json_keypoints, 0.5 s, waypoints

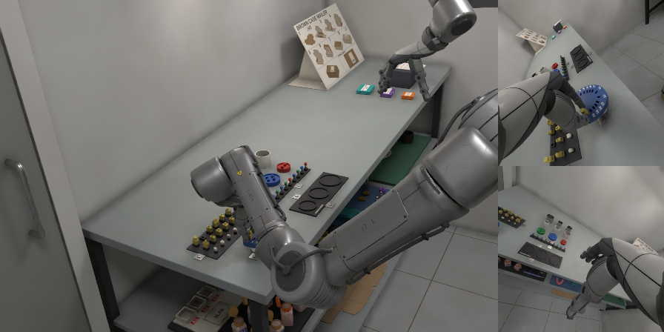R 515 -249 308, 0 0 -100, 100 0 0, 104, tips 9 -10 133, 25 112 135, 7 113 135, -11 113 131. L 660 204 63, 0 1 -100, -27 96 1, 6, tips 16 -34 134, 17 -65 135, 7 -48 70, -11 -45 62. Base. Camera -137 938 843, 64 -60 -48, -72 -69 -8
{"right": {"points": [515.0, -249.0, 428.4, 453.0, -249.0, 308.5, 576.7, -249.0, 308.3], "thumb": [8.8, -10.0, 133.1], "index": [24.9, 112.2, 134.9], "middle": [6.5, 112.7, 135.3], "ring": [-11.4, 113.1, 131.3]}, "left": {"points": [659.9, 203.0, 182.9, 656.2, 216.4, 62.9, 663.4, 191.1, 62.8], "thumb": [15.8, -33.9, 134.1], "index": [17.1, -65.2, 135.5], "middle": [7.2, -47.7, 70.0], "ring": [-11.0, -45.0, 62.1]}, "base": [0.0, 0.0, 0.000]}

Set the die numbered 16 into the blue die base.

{"right": {"points": [515.4, -249.5, 428.3, 453.4, -249.6, 308.4, 577.1, -249.5, 308.3]}, "left": {"points": [659.4, 203.2, 191.9, 655.9, 216.6, 71.9, 663.2, 189.5, 71.9], "thumb": [16.0, -32.0, 134.1], "index": [17.0, -67.3, 135.5], "middle": [7.2, -47.3, 77.8], "ring": [-10.9, -43.0, 70.2]}, "base": [0.0, 0.1, 0.000]}
